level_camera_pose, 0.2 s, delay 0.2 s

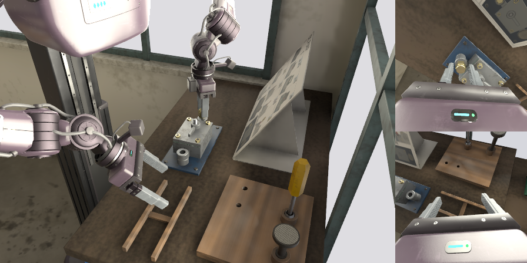R -81 526 511, 68 73 6, 9 0 -100, 98. L 16 559 867, 0 100 0, 25 0 -97, 35. Base. Camera 1463, 0 60 80, 100 0 0
R480631378568573506509500400098 L504640467500600500525500403035 B500500500

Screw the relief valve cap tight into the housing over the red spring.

L504640467500600500584500445035
